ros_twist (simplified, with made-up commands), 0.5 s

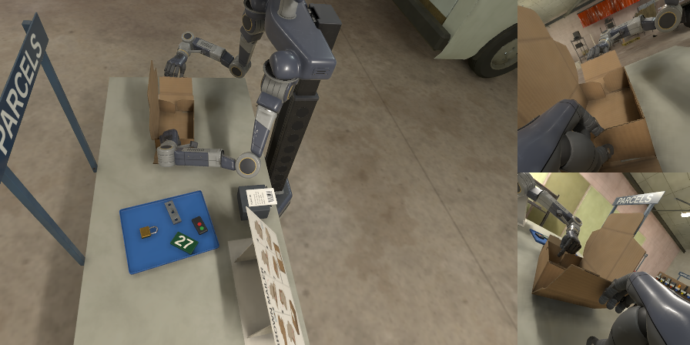R 428 -254 77, 18 58 -80, 42 69 59, 48, tips 15 16 124, 21 78 126, 4 78 125, -12 79 122, -28 81 109. L 436 127 48, -22 -36 -90, -17 93 -33, 0, tips 16 -43 123, 17 -54 125, 6 -45 63, -10 -43 55, -22 -42 51. Base. Camera 408 1045 1117, -22 -55 -80, -97 18 15

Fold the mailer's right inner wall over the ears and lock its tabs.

right_twist: {linear: {x: 0.025, y: 0.135, z: 0.077}, angular: {x: -0.09, y: -0.31, z: 0.42}}
right_gripper: {position: 0.048}
right_thumb: {thumb_x: 0.000, thumb_y: 0.000, thumb_z: 0.000}
right_index: {index_x: 0.000, index_y: 0.000, index_z: 0.000}
right_middle: {middle_x: -0.002, middle_y: 0.000, middle_z: 0.000}
right_ring: {ring_x: 0.000, ring_y: 0.000, ring_z: 0.000}
right_little: {little_x: 0.000, little_y: 0.000, little_z: 0.000}
left_twist: {linear: {x: 0.000, y: 0.000, z: 0.000}, angular: {x: 0.00, y: 0.00, z: 0.00}}
left_gripper: {position: 0.000}
left_thumb: {thumb_x: 0.000, thumb_y: 0.000, thumb_z: 0.000}
left_index: {index_x: 0.000, index_y: 0.000, index_z: 0.000}
left_middle: {middle_x: 0.000, middle_y: 0.000, middle_z: 0.000}
left_ring: {ring_x: 0.000, ring_y: 0.000, ring_z: 0.000}
left_little: {little_x: 0.000, little_y: 0.000, little_z: 0.000}
cmd_vel: {linear: {x: 0.000, y: 0.000}, angular: {z: 0.000}}
